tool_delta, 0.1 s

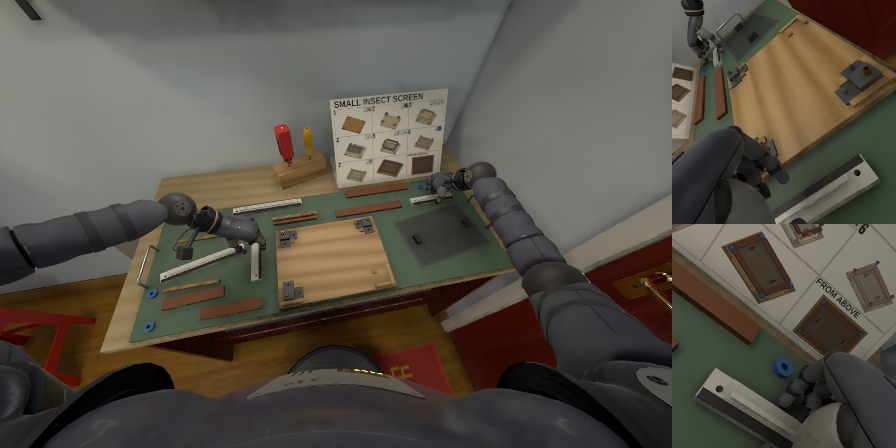R 350 612 549, 0 100 0, -19 0 98, 23, tips 15 21 125, 15 74 125, 6 44 72, -9 40 64, -21 39 57. L -243 581 315, 0 100 0, -98 0 -19, 21, tips 15 -22 124, 15 -72 125, 6 -43 74, -10 -40 66, -22 -39 59. Base. Head 0 55. Camera 1456, 0 82 57, 100 0 0

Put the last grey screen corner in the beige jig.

R500500486500500500501t500500500i499502500m499500502r500500501l501499502 L500500500500500500501t500499500i500501500m500500500r500500500l501499500 B500500500
